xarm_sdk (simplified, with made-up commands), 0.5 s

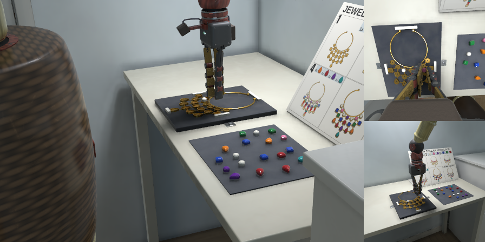R 611 298 849, 0 -1 -100, -17 -99 1, 11. Camera 57 -674 1246, 39 83 -39, 90 -44 -6
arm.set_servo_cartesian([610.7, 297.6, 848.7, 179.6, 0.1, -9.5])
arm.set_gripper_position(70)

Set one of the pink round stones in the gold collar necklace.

arm.set_servo_cartesian([612.4, 299.4, 840.3, 180.1, -0.3, -9.5])
arm.set_gripper_position(0)
